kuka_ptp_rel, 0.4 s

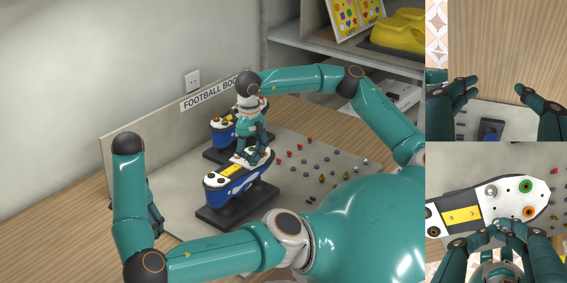R joints 145 35 -79 81 -66 99 -17, 469 55 176, 2 -5 -100, 11 -99 5, 0, tips 0 -6 143, 12 13 147, -12 4 143. L joints 141 122 -83 114 -68 112 49, 350 458 177, 0 -1 -100, 91 41 0, 62, tips 0 40 145, 12 -39 146, -12 -39 147. Torso joints 333. Base. Camera -741 850 1076, 76 -42 -50, -51 -86 -5

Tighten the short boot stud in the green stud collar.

R: PTP_REL {A1 -0.69, A2 -0.29, A3 0.70, A4 -0.95, A5 -0.82, A6 0.51, A7 -6.17}
R: GRIP(15.5)
R: SET_thumb({thumb_x 0.0, thumb_y -12.9, thumb_z 1.0})
R: SET_index({index_x 0.0, index_y 10.6, index_z -0.2})
R: SET_middle({middle_x 0.0, middle_y 11.6, middle_z 0.3})
L: PTP_REL {A1 -0.05, A2 -0.08, A3 -0.08, A4 -0.11, A5 -0.05, A6 -0.07, A7 -0.07}
L: GRIP(62.8)
